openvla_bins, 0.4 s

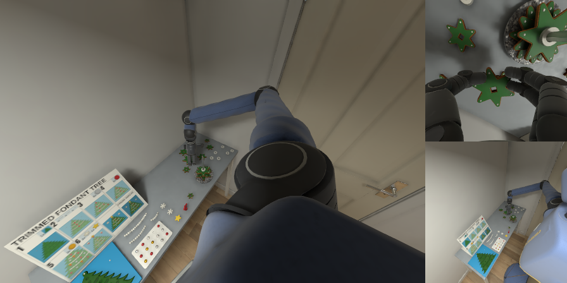R -148 138 1054, -3 74 67, 7 67 -74, 35, tips 0 -30 158, 15 24 159, -15 32 161. Base. Head -55 43. Camera 899, 0 -73 -68

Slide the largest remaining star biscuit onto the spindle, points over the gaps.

194 111 157 129 119 124 34 128 128 128 128 128 128 128 128 128 128 128 128 128 128
